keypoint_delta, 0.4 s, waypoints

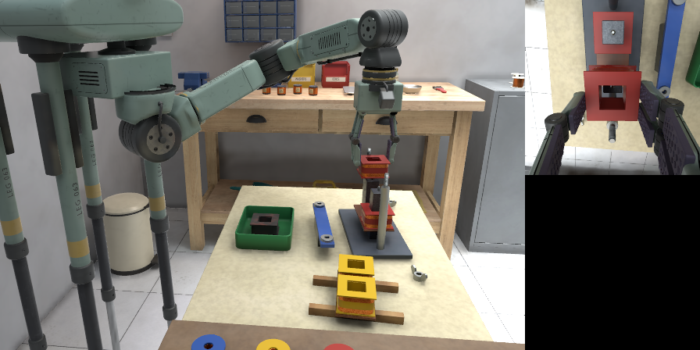R 223 266 864, 0 100 0, -100 0 3, 55. Base. Camera 429, 0 33 94, 100 1 0

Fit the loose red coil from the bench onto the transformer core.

R500529500495499500506499499 B500500500
